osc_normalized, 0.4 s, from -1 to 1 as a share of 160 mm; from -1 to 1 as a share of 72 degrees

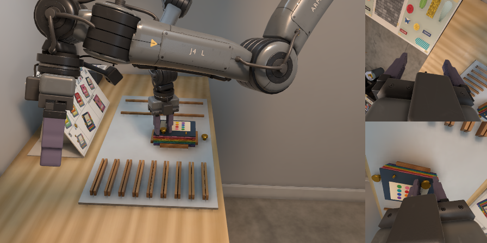R 248 -185 891, 1 0 -100, 100 -4 1, 35. L 635 266 1178, 25 28 -93, -12 -94 -31, 94. Base. Camera 657 779 1496, -39 -78 -48, -90 43 4

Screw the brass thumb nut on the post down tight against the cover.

[0.000, -0.002, 0.001, 0.001, 0.002, 0.697, 0.26, 0.000, 0.000, 0.000, 0.000, 0.000, 0.000, -1.00, 0.000, 0.000, 0.000]
